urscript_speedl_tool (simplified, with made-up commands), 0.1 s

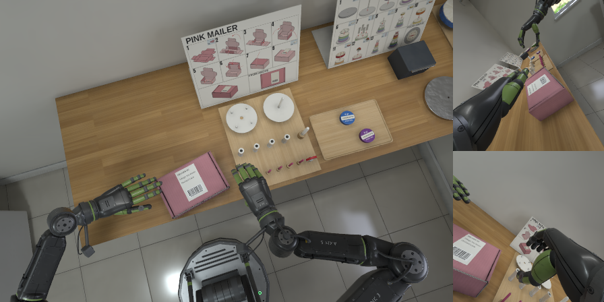R 40 835 96, -25 84 48, -37 -54 76, 60, tips 15 10 124, 21 84 125, 4 84 125, -13 85 121, -28 87 109. L -288 903 41, 32 93 16, -84 35 -41, 30, tips 55 -104 74, 26 -144 97, 4 -153 102, -17 -141 102, -40 -123 85. Base. Camera 1050, 0 97 22, 100 0 0

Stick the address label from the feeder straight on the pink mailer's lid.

halt
